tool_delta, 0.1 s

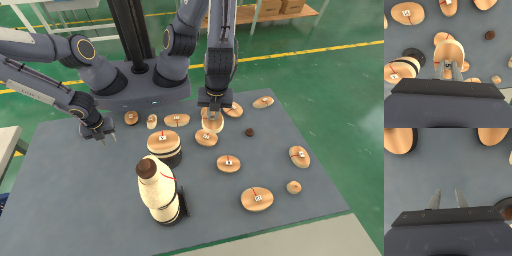R -367 634 390, 0 100 0, 94 0 33, 36. L 68 500 410, 0 100 0, 100 0 -9, 17. Base. Camera 691, -1 81 58, 100 2 0

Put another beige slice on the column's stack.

R500500500 L482458493500500531483 B500500500
